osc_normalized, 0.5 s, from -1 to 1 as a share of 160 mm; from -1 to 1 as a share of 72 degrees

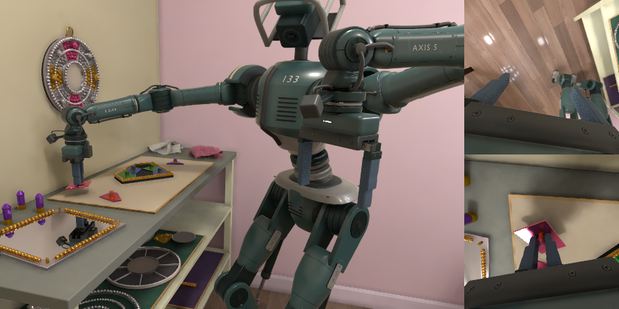R 583 -408 56, 0 0 -100, -52 -86 0, 14. L 352 414 235, 0 0 -100, 0 -100 0, 110. Base. Camera 778 755 407, -55 -80 -23, -83 56 3

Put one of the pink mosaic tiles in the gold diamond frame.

[-0.270, -0.074, 0.124, -0.001, -0.007, -0.437, 0.84, 0.000, 0.000, 0.000, 0.000, 0.000, 0.000, -1.00, 0.000, 0.000, 0.000]
